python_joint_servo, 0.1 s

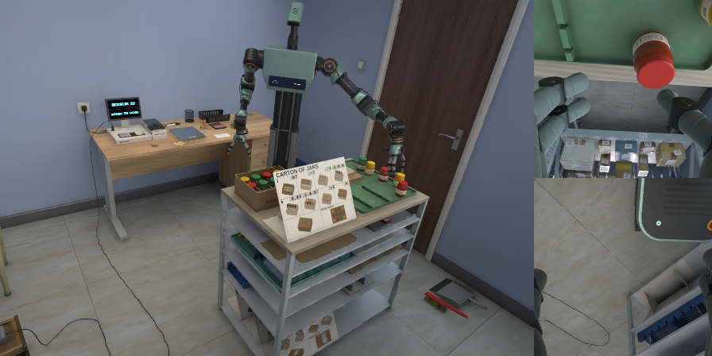R joints -52 11 113 8 -60 -90, 98 -278 802, 0 1 -100, -9 100 1, 126, tips 0 -75 146, 12 74 147, -12 74 147. L joints 16 52 64 42 -71 -64, 495 680 1008, 24 23 -94, -71 70 -1, 57, tips 0 38 145, 12 -36 146, -12 -36 146. Torso joints 886. Base. Camera 2294 204 1751, -89 -11 -45, -17 98 9
right.servo_j([-0.914, 0.191, 1.965, 0.145, -1.044, -1.578])
right.gripper.move(0.126)
right.move_thumb(0.000, -0.075, 0.146)
right.move_index(0.012, 0.074, 0.147)
right.move_middle(-0.012, 0.074, 0.147)
left.servo_j([0.274, 0.914, 1.110, 0.725, -1.239, -1.112])
left.gripper.move(0.057)
left.move_thumb(0.000, 0.038, 0.145)
left.move_index(0.012, -0.036, 0.146)
left.move_middle(-0.012, -0.036, 0.146)
torso.move(0.886)
base.move(0.000, 0.000, 0.000)

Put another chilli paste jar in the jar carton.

left.servo_j([0.365, 0.895, 0.912, 0.686, -1.173, -1.167])
left.move_index(0.012, -0.036, 0.147)
left.move_middle(-0.012, -0.037, 0.147)
